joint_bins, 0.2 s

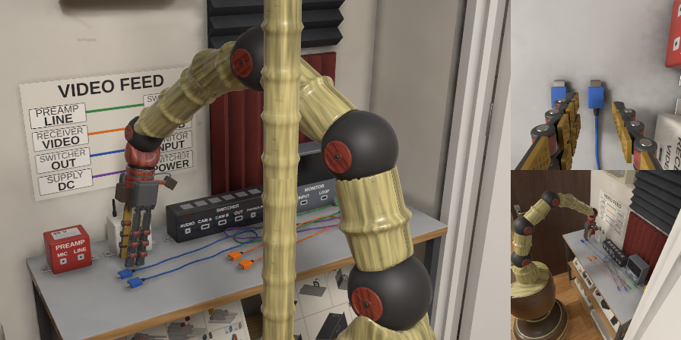R joints -34 19 32 75 15 55 -94, 524 408 833, -12 18 -98, 87 48 -2, 37. Torso joints 64. Camera -718 362 1498, 92 -18 -36, -19 -98 0

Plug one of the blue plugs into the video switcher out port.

128 128 129 129 130 126 126 71 128
